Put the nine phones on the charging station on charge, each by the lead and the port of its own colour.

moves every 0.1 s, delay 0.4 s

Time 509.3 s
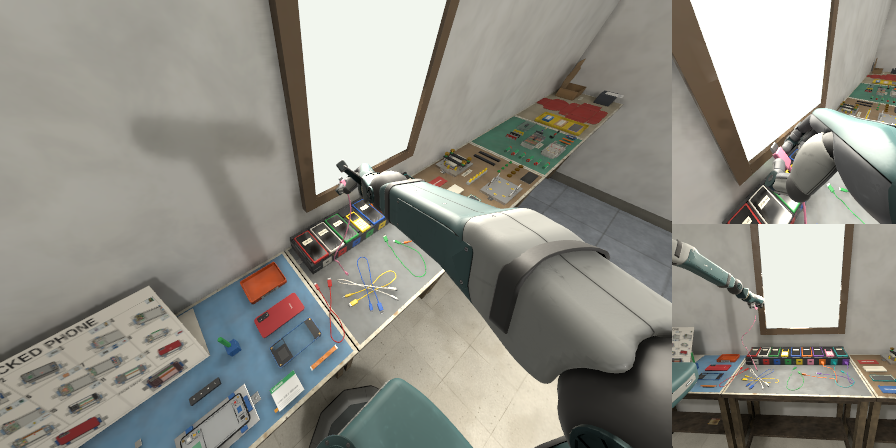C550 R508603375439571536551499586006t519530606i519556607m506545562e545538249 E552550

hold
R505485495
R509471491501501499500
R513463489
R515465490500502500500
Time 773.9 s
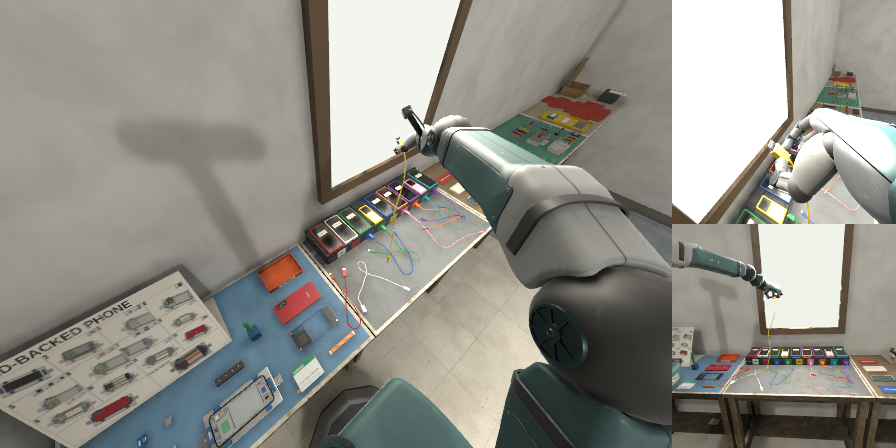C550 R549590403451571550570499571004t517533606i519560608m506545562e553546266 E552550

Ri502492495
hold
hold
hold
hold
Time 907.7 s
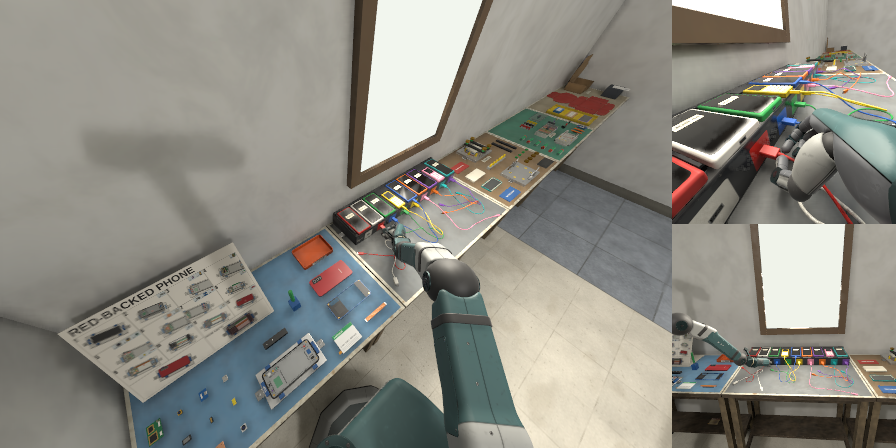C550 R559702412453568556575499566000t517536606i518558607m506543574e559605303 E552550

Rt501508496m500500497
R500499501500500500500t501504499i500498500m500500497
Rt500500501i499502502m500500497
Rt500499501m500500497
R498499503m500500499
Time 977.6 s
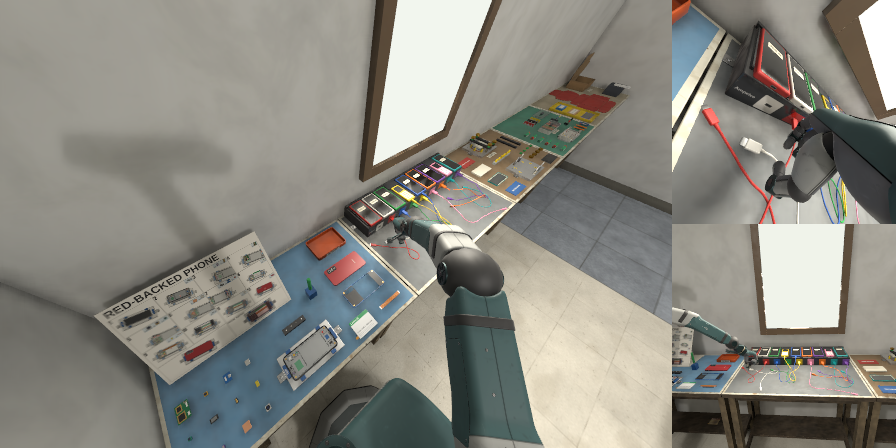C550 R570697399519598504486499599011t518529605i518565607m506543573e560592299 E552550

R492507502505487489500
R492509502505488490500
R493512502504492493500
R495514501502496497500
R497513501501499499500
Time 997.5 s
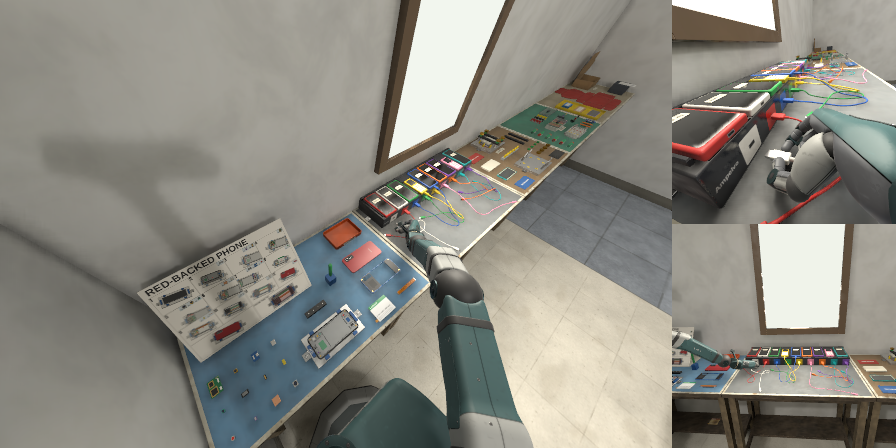C550 R578704421457568560581499559005t519532607i518558608m506545562e567617302 E552550

R497496505
R499498502
R500500500501500500500i502491495
R500500500t500508496
hold
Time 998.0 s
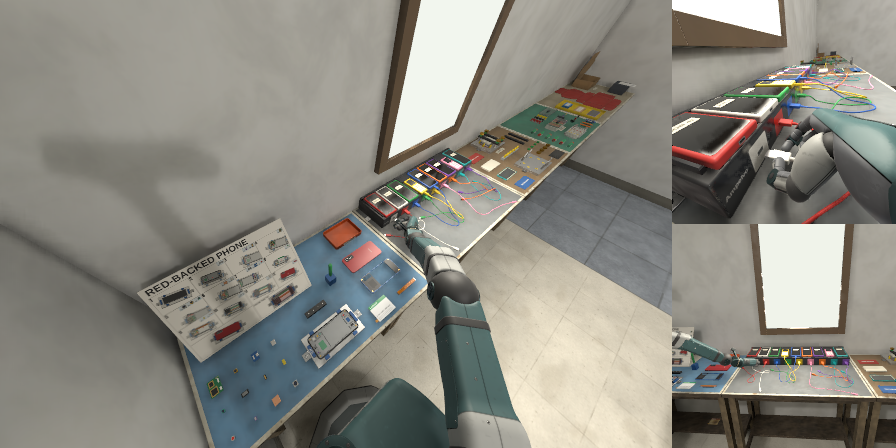C550 R577702424458568560579496561005t520532607i518558608m506545562e566619302 E552550

hold
hold
hold
hold
R499500502499499499500t500509496i502490494
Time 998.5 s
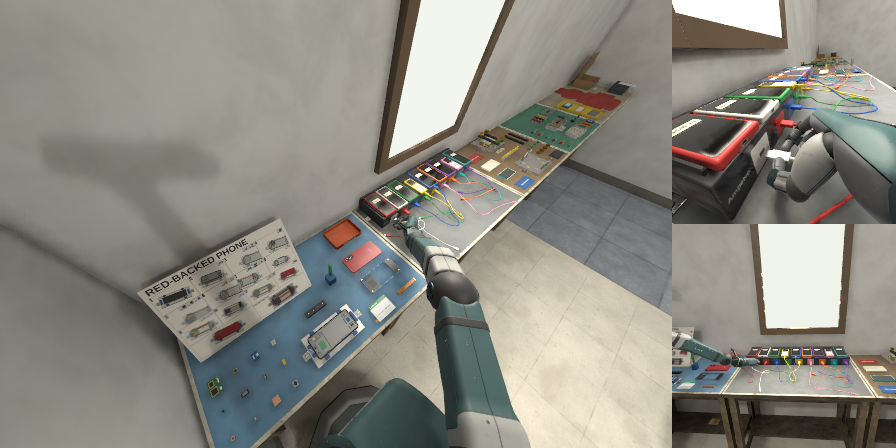C550 R576702424458567561579495561005t519532607i519558608m506545562e566619302 E552550

R498500504t500510495i502489493
R498500505
R499499503
R499499501
R499498500
R498498500
hold
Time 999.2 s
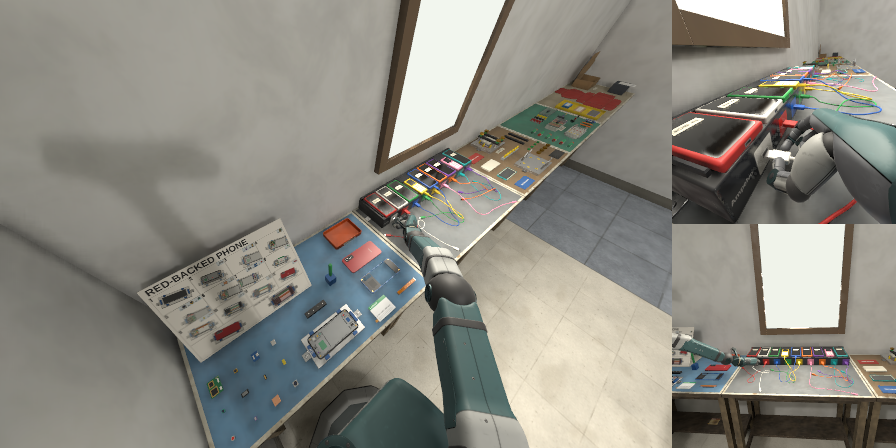C550 R576702426458568560579495561005t519532607i519558608m506545562e565622302 E552550

R499499501500500500500
Rt501512494i502487492
R499500501t501511495i501488493
R499501502t501514493i502487491
R500501502t501516491i503485490
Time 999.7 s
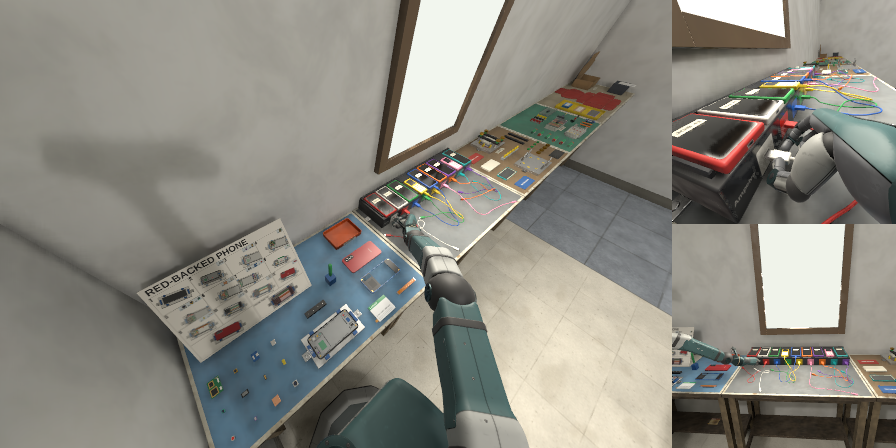C550 R575701426457568560579495561005t519532607i519558608m506545562e565621302 E552550

Rt502518490i504483489
R499501500499500500500t501520488i500482488
Rt502522486i503480486
hold
hold
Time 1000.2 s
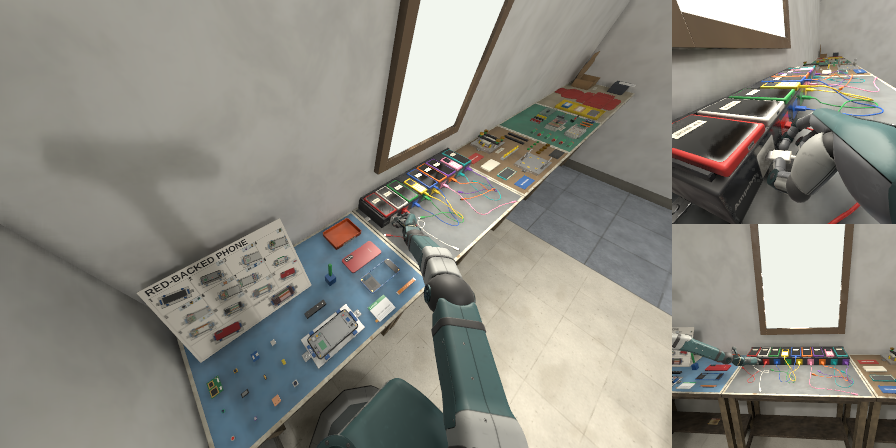C550 R575701427457568560579495562005t519532607i519558608m506545562e565622302 E552550

hold
hold
hold
hold
hold
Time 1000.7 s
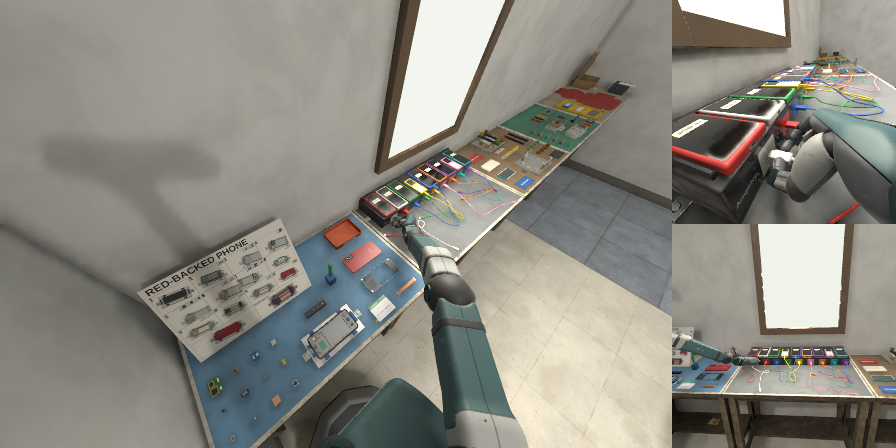C550 R575701427457568559579496562005t519532607i518558608m506545562e565622302 E552550

hold
R499500501t502526482i506476482
R498500503t502527481i506475481
R498500504
R497500504500500500500t502528480
R496500505
R496500505
R496500506500500500500
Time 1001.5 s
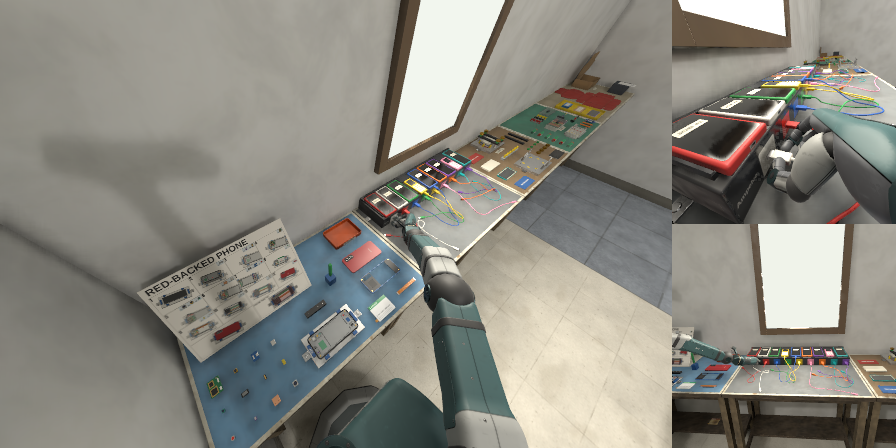C550 R575701427457568559579496562005t519532607i518558608m506545562e564623302 E552550

R495499505
R496498504
hold
Rt506526481i507474478
R499498502
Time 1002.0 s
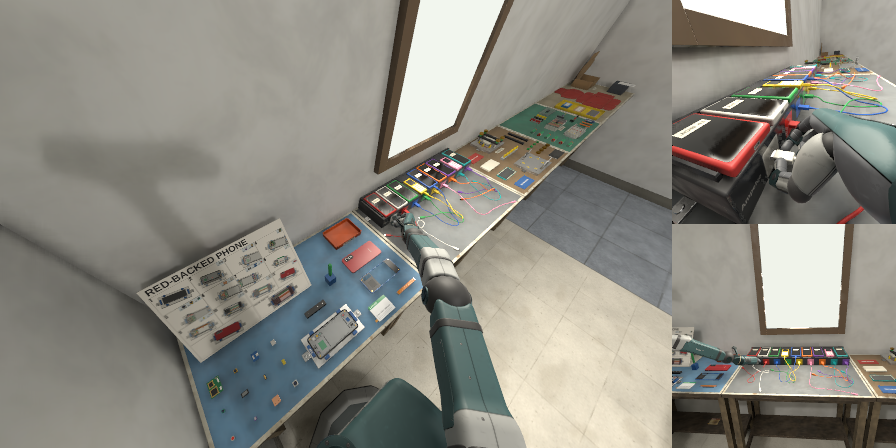C550 R573702428456568559578497562004t516533607i518559609m506545562e564625302 E552550

R499498502500500500500
hold
hold
R499499501
R500500500t505521487i505479485
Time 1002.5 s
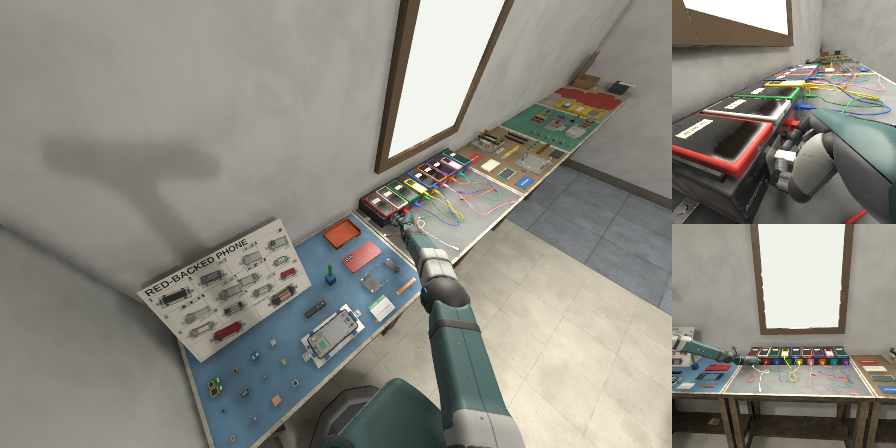C550 R573701429456568559578497562004t516533607i518559609m506545562e564626302 E552550

R500500500500500499500t502508496i502492496
Rt500499500i500501500
R500500500500500500500t499497500i499503500
Rt499494502i499505500
R500500500t500489500i499510498m500499505
Rt501494499m500498507
Rt501498498i500504499m500499509
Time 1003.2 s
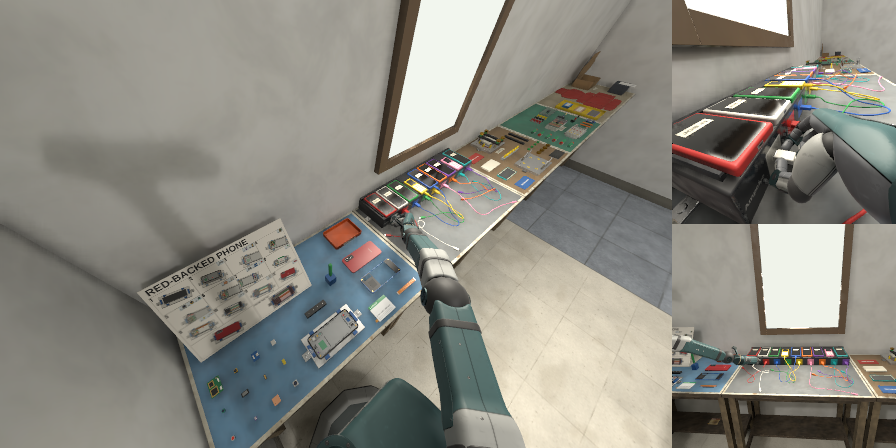C550 R573701428457568559578496562006t516532607i518561609m506545562e564626302 E552550

hold
hold
Rm500501504
Rm500501504
Rm500501505
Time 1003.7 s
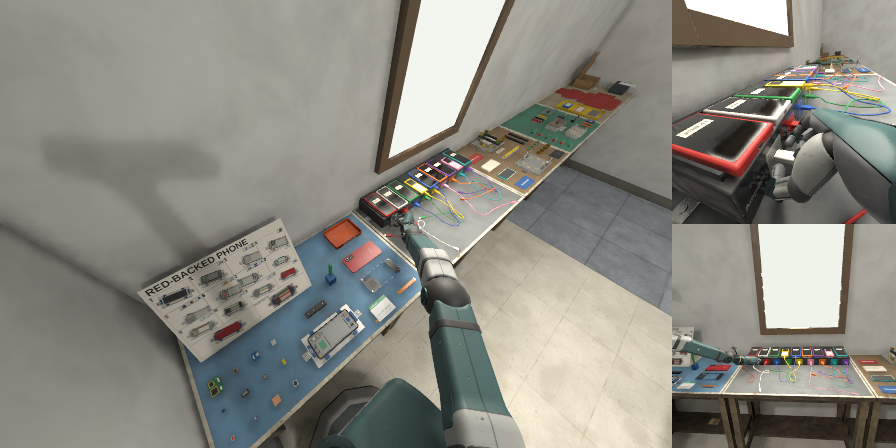C550 R573701428457568559578496562017t517525606i517569608m506543571e564626302 E552550

hold
R500501500
R503502496500501500500
R507503491499502501500m500500502
R509503488
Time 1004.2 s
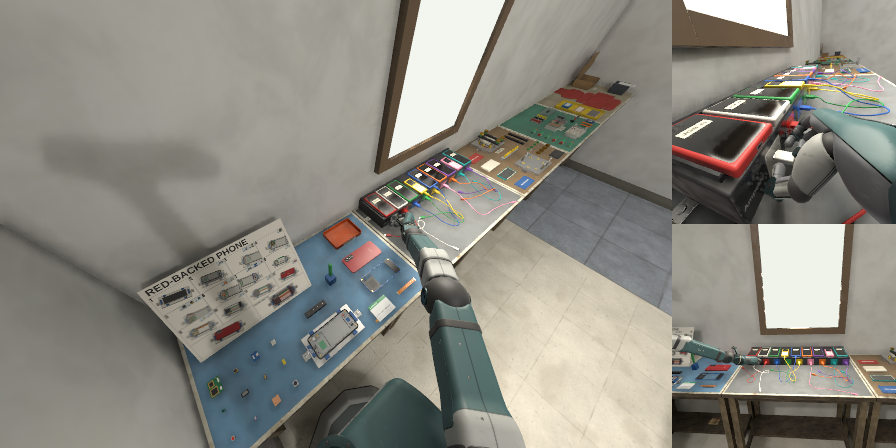C550 R573701428457568559578496562017t517525606i517569608m506544575e564625302 E552550

R509503488499502501500m500500499
R506502492
Rm500500498
R500500500
Rt500506500i500494500
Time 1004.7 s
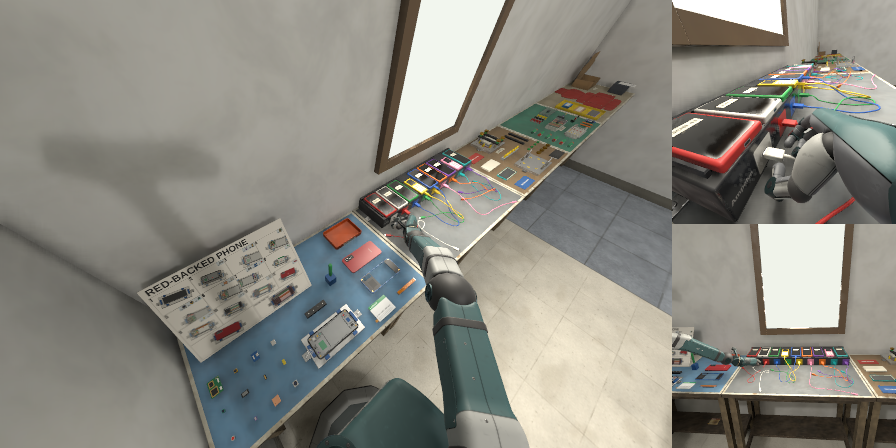C550 R577702424457568559580497560017t517525606i517569608m506544577e566620302 E552550

Ri500498500m500499499
Rt500503499i500497499m500499498
Rt501507500i501495500m500500499
hold
Rt500501501
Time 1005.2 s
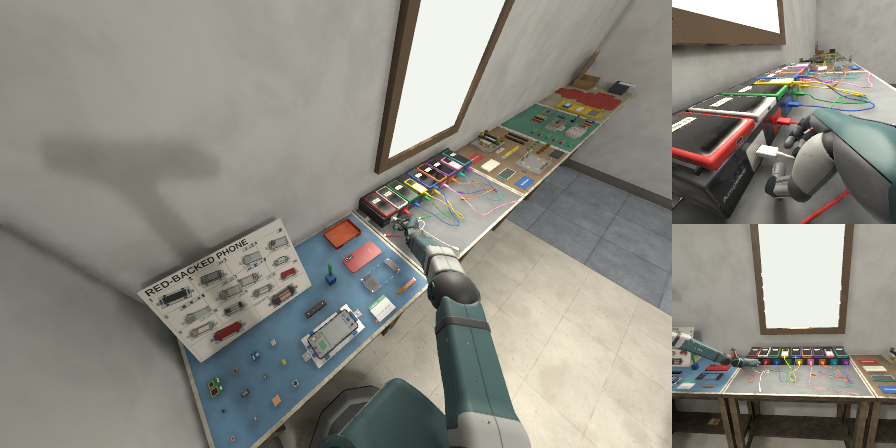C550 R577703423457568559580498560011t517529606i517566608m506544575e566619302 E552550

Rt500499500i500496500
Rt500500501
Rt500502500
Rt500500499i500498499
Rt501503498i501496498m500500498
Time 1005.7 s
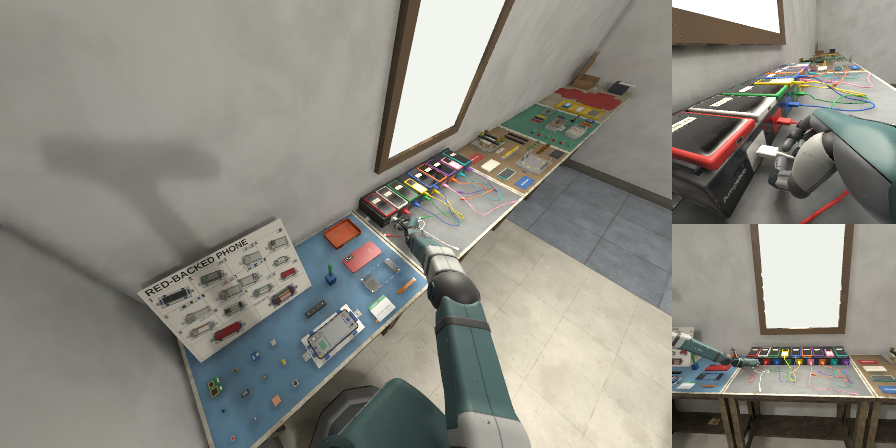C550 R577703423457568559580498560004t517533607i518560608m506544574e566619302 E552550

Rt500500499i500499500m500500501
Rt500502499i500498499m500500499
Rt500499501i500501501m500500501
Rt500500501i500502501m500500501
Rt500500501
R499499501
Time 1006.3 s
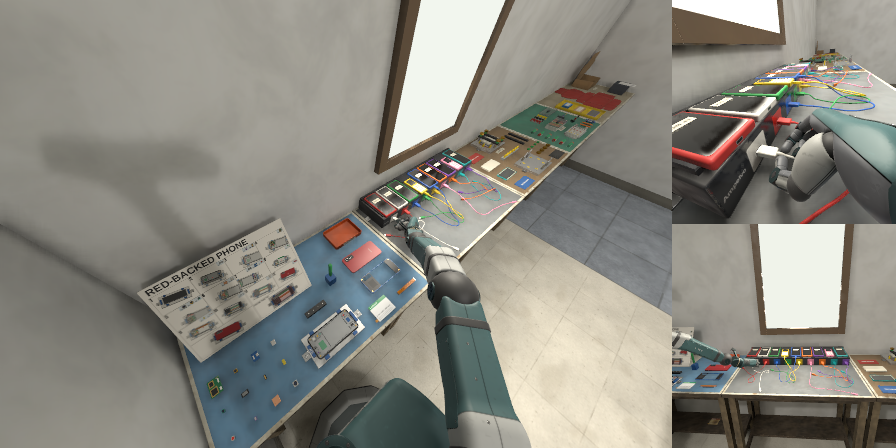C550 R577703423457568559580498560001t518535606i519558608m506544574e566619302 E552550

R499499501500500501500
R499499501
hold
R500500501500500500500
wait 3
R499500502
R497500503
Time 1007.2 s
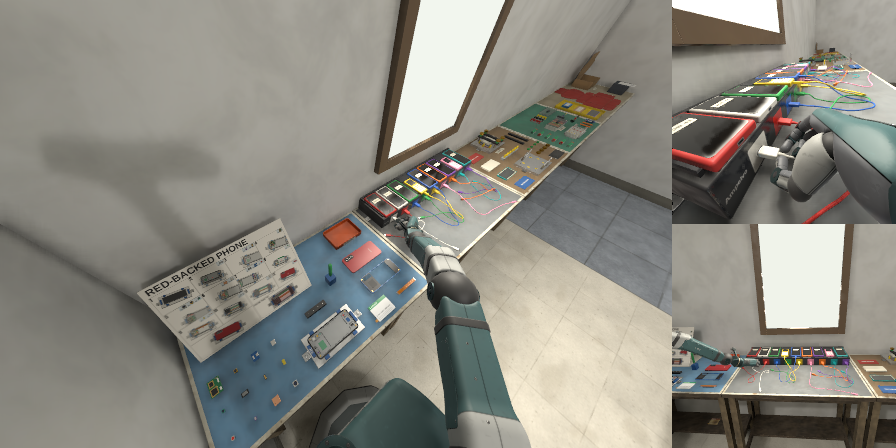C550 R577702424457568559580498560000t517536606i519558608m506544574e566619302 E552550

R496499504500499500500t502500501
R495499505
R495499506m499500500
R493499507i500499500
R493499507500499499500t502503499i501496499m500500498
R500501501500500500500t502507497i501493497m501500497 B500500500
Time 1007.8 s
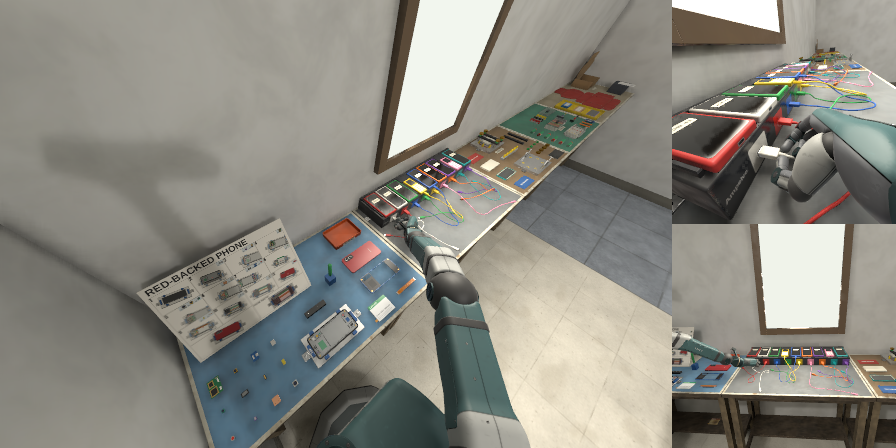C550 R576702425457568559580499560000t517536605i519559607m506544574e565620302 E552550

R500500501t503511495i502490496m501500497
Rt502510495i501491496m500500497
Rt502509496m500500497
Ri501493498m500500497
R500499500t501509496m500500497
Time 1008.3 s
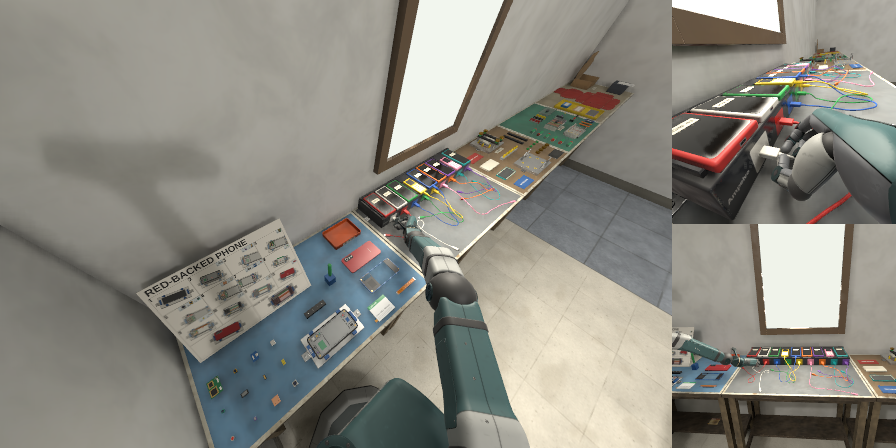C550 R576703424457568559580499560000t518540604i520553604m507544571e566620302 E552550

Rt501507497i501494498m500500497
Rt501505498i501496499m500500497
R499500501500499499500t501504498
R499499501t501502499i500499500
Rt500494502i499507502m500500504
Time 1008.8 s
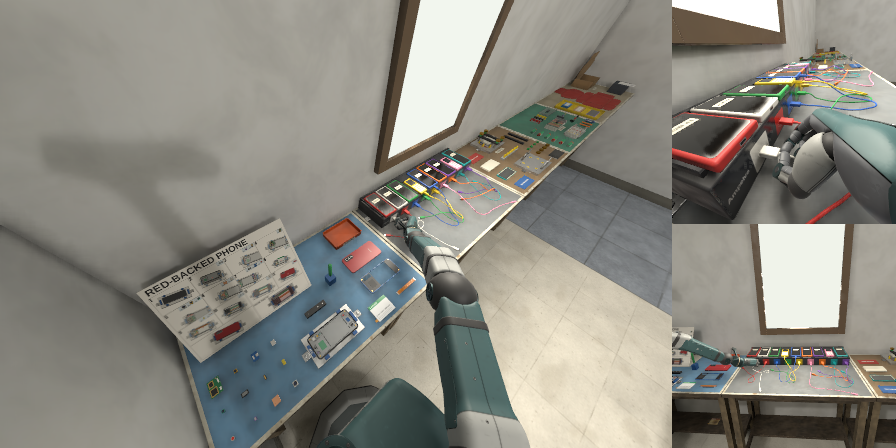C550 R576702424457568559580499560000t518542604i519552605m507544566e565620302 E552550

R499499501t500487502i498514502m500499507
Rt500486502i498515502m500500508
Rt500486503i498513502
Rt500489502i499505500m500501503
Rt500497500i500501500
Rt500502499i500499500m499500502
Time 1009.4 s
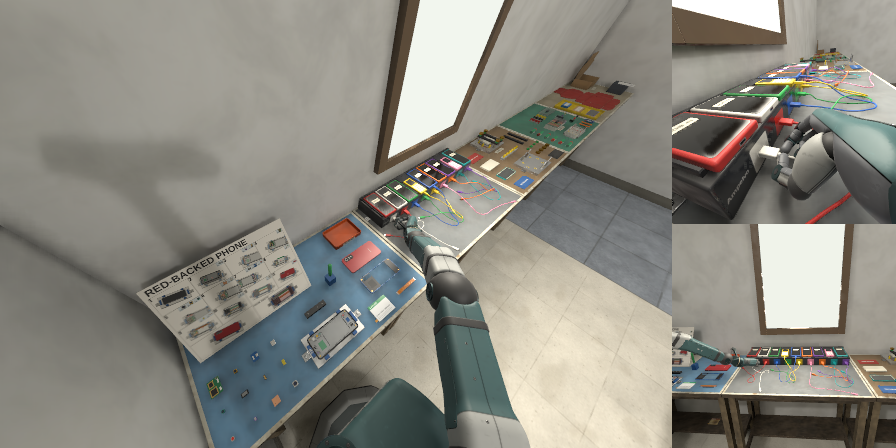C550 R576702425457568559580498560006t517532605i518564607m507543571e565620302 E552550

R503497496i500499500
R507492491500501500500i500498500
R509487486499500498500t500503499i500496499m500500499
R507483482496499496500t500500499i500499500m500500499
R502484481492496494500t500505498i501495498m500500499
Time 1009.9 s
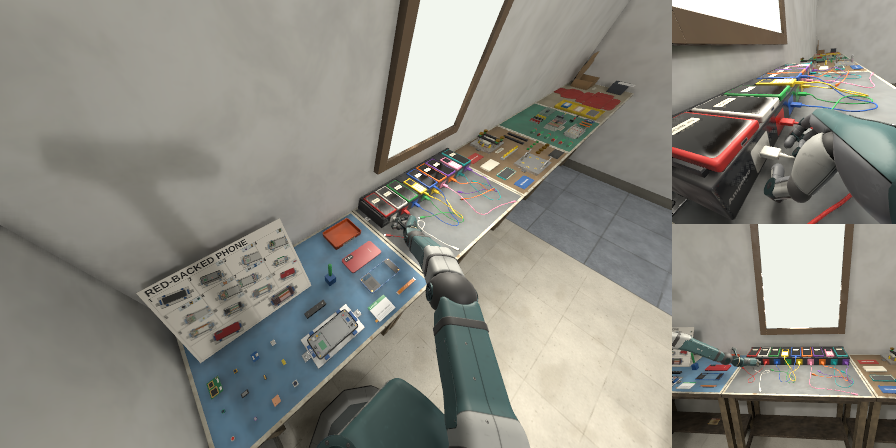C550 R576702424457568559580498560016t517525607i517568608m506543575e566619302 E552550

R497487482489493492500t500499500i500500501
R493493485488490490500t500504499i500495498m500500499
R489498489488489490500t500499501i499502501m500500501
R488502492489488490500
R487503493490487489500
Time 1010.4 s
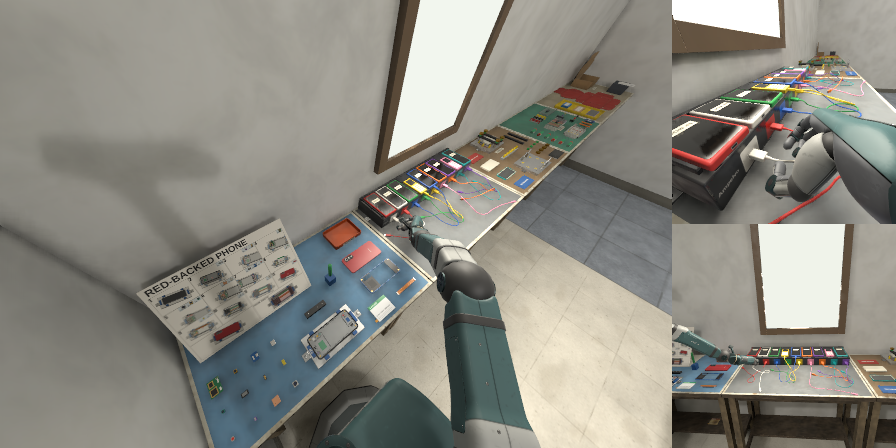C550 R579695415460577550577497564010t517529605i518564607m506543574e567602301 E552550

R488503493491486489500i500501500
R488503493492486490500
R489503494492486490500
R489503494493486490500
R492502496496490493500
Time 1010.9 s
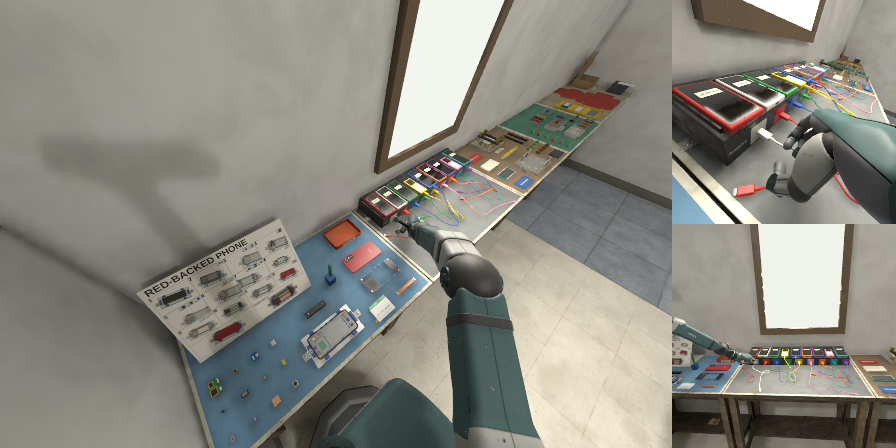C550 R574696410467590528562498578012t517528606i517566608m506543575e564598300 E552550

hold
hold
R500500499500500500500
hold
R500500500t500502500i500498500
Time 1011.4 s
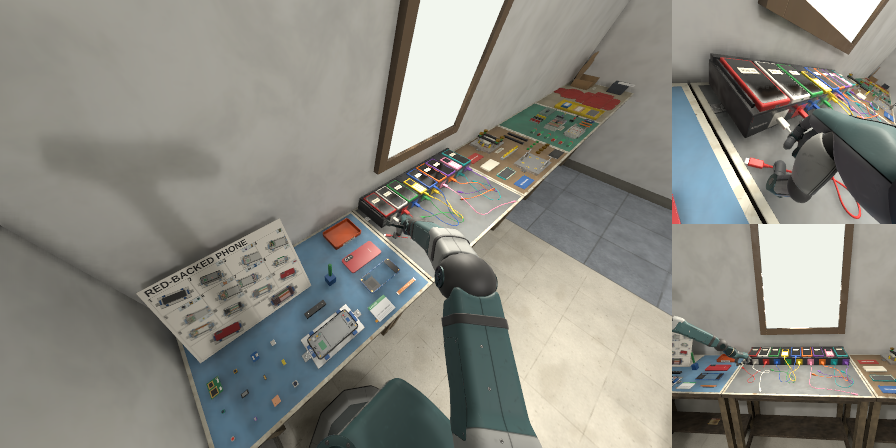C550 R569698407478597512544499590012t517528606i518566608m506543575e562598300 E552550

R495505502499498499500t500503499i500497499m500500499
R487511504498494497500t500501500i500499500
R484516505498493497500t501505498i501495498
R488516504499495498500t500499501i500499501
R493514502t501503499i501496499
